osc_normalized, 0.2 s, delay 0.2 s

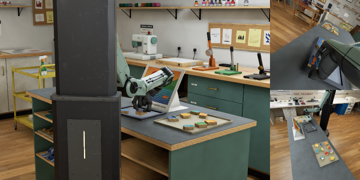R 563 -159 42, -15 14 -98, 65 76 1, 24, tips 22 26 129, 22 85 131, 8 55 75, -13 51 67. Base. Camera -1591 -321 599, 98 9 -20, 9 -100 0

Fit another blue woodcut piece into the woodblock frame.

[-0.002, -0.001, -0.023, 0.000, 0.000, 0.000, 0.84, 0.000, 0.000, 0.000, 0.000, 0.000, 0.000, 0.000, 0.000, 0.000, 0.000, 0.000, 0.000, 0.000, 0.000, 0.000]
